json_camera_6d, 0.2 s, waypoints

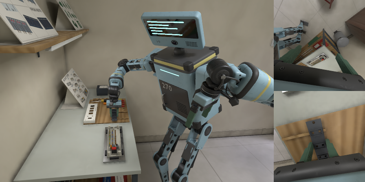R -176 188 1444, -2 94 35, -99 3 -13, 39. L 236 109 723, -18 84 51, -74 23 -63, 110. Base. Camera 715, 2 -94 -35
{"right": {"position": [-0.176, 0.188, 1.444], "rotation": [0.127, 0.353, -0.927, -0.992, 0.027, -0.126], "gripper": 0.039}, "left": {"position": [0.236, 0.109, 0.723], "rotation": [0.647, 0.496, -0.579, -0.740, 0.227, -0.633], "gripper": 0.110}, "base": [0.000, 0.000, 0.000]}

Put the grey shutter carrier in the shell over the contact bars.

{"right": {"position": [-0.176, 0.164, 1.424], "rotation": [0.132, 0.350, -0.927, -0.991, 0.031, -0.130], "gripper": 0.029}, "left": {"position": [0.235, 0.109, 0.723], "rotation": [0.658, 0.489, -0.572, -0.731, 0.234, -0.641], "gripper": 0.110}, "base": [0.000, 0.000, 0.000]}
